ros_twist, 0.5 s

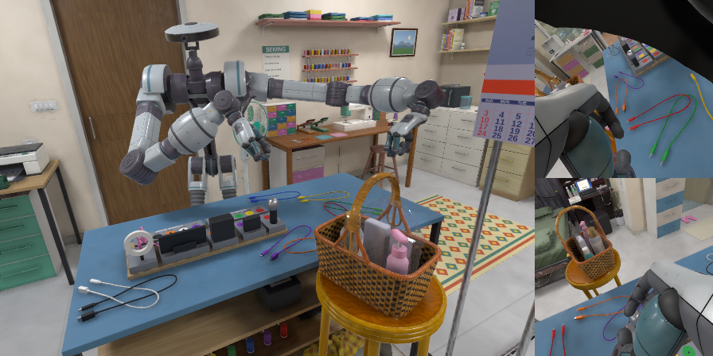R 565 309 272, -5 66 -75, 96 -18 -23, 9, tips 24 37 133, 26 79 135, 9 54 93. L 533 803 229, 0 0 -100, -47 88 0, 9, tips 24 -37 133, 26 -79 135, 9 -54 93. Base. Camera 1604 262 576, -94 3 -35, 5 100 -4

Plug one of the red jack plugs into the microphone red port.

right_twist: {linear: {x: 0.001, y: 0.001, z: 0.000}, angular: {x: 0.00, y: 0.00, z: 0.00}}
right_gripper: {position: 0.009}
right_thumb: {thumb_x: 0.000, thumb_y: 0.000, thumb_z: 0.000}
right_index: {index_x: 0.000, index_y: 0.000, index_z: 0.000}
right_middle: {middle_x: 0.000, middle_y: 0.000, middle_z: 0.000}
left_twist: {linear: {x: 0.000, y: 0.000, z: 0.000}, angular: {x: 0.00, y: 0.00, z: 0.00}}
left_gripper: {position: 0.009}
left_thumb: {thumb_x: 0.000, thumb_y: 0.000, thumb_z: 0.000}
left_index: {index_x: 0.000, index_y: 0.000, index_z: 0.000}
left_middle: {middle_x: 0.000, middle_y: 0.000, middle_z: 0.000}
cmd_vel: {linear: {x: -0.024, y: 0.075}, angular: {z: -0.265}}
